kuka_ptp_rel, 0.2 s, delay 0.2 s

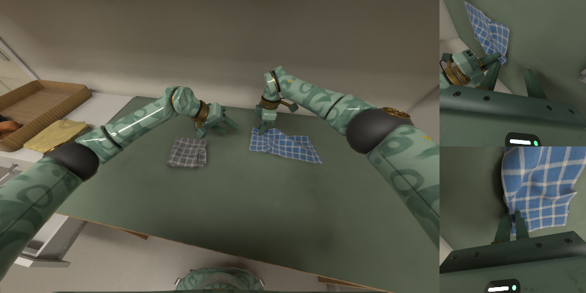R joints 92 18 -83 51 -132 107 95, 651 -179 814, -5 2 -100, -99 12 5, 12. L joints 77 21 -65 82 -114 66 20, 601 -34 871, 16 -72 -67, 25 69 -68, 50. Torso joints 223. Base. Head 0 50. Camera 194 0 1252, 64 0 -77, 0 -100 0

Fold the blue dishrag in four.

R: PTP_REL {A1 0.04, A2 0.01, A3 -0.07, A4 0.02, A5 0.09, A6 0.26, A7 -0.09}
R: GRIP(4.9)
L: PTP_REL {A1 0.00, A2 0.02, A3 0.00, A4 0.05, A5 -0.02, A6 0.00, A7 0.03}
